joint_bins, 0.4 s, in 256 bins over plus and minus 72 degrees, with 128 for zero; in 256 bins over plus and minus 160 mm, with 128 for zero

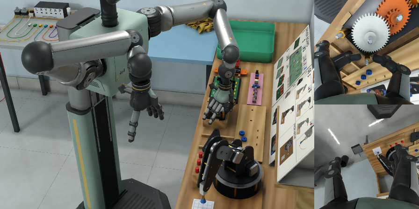R joints 159 51 -131 125 -84 40 61, 399 -295 396, 1 -1 -100, 0 100 -1, 126, tips 0 -75 145, 23 74 147, 0 74 147, -23 74 147. L joints 88 64 -111 118 -68 -9 27, 410 313 54, -1 -5 -100, 41 91 -5, 24, tips 0 22 129, 23 -90 139, 0 -19 130, -23 -93 137. Torso joints 737. Camera 1134 -1301 1353, -46 68 -57, 84 54 -4

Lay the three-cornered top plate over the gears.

128 128 128 128 128 128 128 255 128 128 128 128 128 128 128 128 128 128 128 128 133 130 132 133 121 132 131 69 128 131 128 128 122 123 128 125 128 128 126 127 128
